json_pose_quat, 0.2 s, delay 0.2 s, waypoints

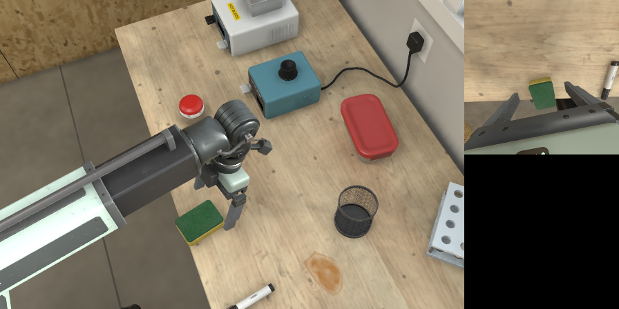R 162 -569 65, -7 30 -95, -97 -24 0, 110. Camera -337 -502 1077, 51 -12 -85, -35 -94 -7
{"arm": {"position": [0.162, -0.569, 0.065], "rotation": [0.095, -0.777, 0.610, 0.121], "gripper": 0.110}}

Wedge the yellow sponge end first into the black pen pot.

{"arm": {"position": [0.162, -0.569, 0.056], "rotation": [0.093, -0.777, 0.611, 0.119]}}
